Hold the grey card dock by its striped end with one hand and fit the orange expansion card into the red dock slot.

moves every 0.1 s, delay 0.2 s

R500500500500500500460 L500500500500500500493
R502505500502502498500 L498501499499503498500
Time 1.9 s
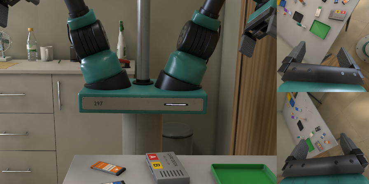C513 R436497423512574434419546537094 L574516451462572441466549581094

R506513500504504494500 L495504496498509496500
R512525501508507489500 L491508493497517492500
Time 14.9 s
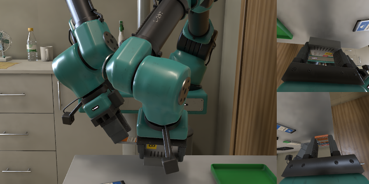C513 R493568431556583494511500599033 L513570411505586550401499511069

R505501499
R505501499
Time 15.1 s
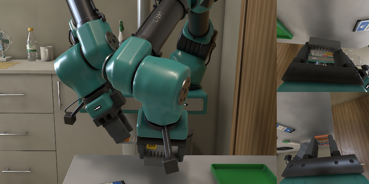C513 R494568431556583494511500599033 L513570411505586550401499511069

R505500500
R506500500
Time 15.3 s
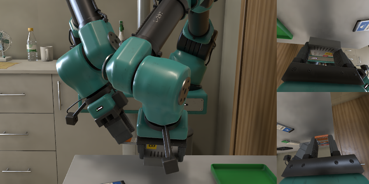C513 R495568431555583494511500599033 L513570411505586550401499511069

R506500499
R505500499
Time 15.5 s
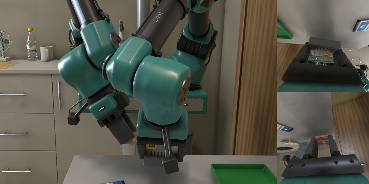C513 R496569431555583494511500599033 L513570411505586550401499511069

R505500499
R505500500
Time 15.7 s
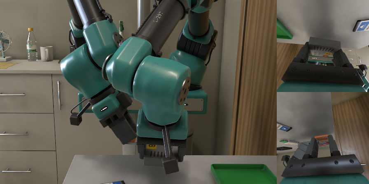C513 R498569431555583494511500599033 L513570411505586550401499511069

R506500500
R506500500500501500500
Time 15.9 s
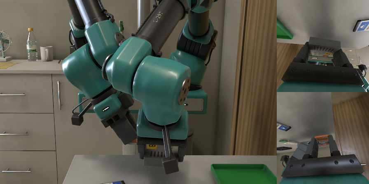C513 R499569431555583494511500599033 L513570411505586550401499512069

R506500499
R506500499500501499500
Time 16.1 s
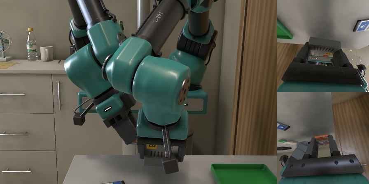C513 R500569431555583494512500599033 L513570411505586550401499512069

R507500500500501499500
R507500499
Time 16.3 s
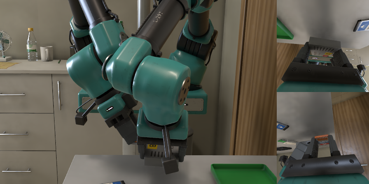C513 R501569431555583494512500599033 L514570411506586550401500513069

R507500499
R507500499
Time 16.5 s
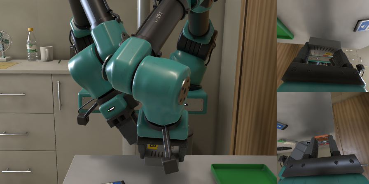C513 R502569431555583493513499599033 L514570411506586550401500513069

R508500499
R507500499
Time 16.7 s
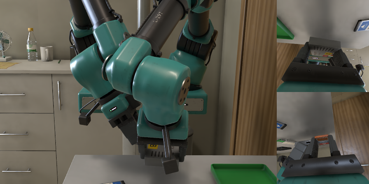C513 R503569431555583493513499599033 L514570411506586550401500513069

R507500499
R508500499
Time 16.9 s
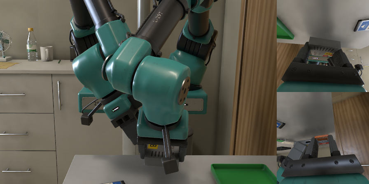C513 R504569430555583493513499599033 L514570411506586550401500513069

R508500499
R507500499
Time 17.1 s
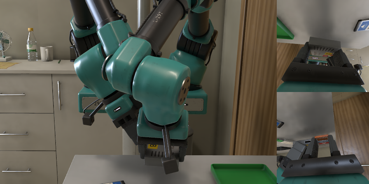C513 R505569430555583493513499599033 L514569411506586550401500513069

R507500499
R506500500
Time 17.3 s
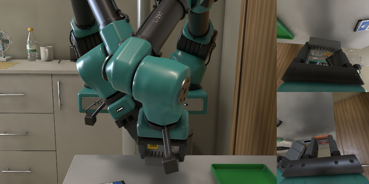C513 R506569430555583493513499599033 L514569411506586550401500513069

R505500500500501499500
R505500499
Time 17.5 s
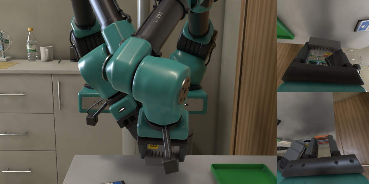C513 R507569430555583493513499599033 L514569410507586550401500514069

hold
hold
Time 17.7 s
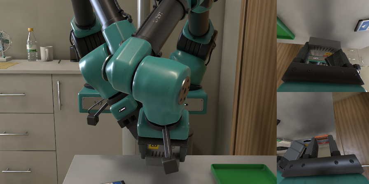C513 R508569430555583493514499599033 L514569410507586550401500514069

R501500500499499499500
R497500500500498499500
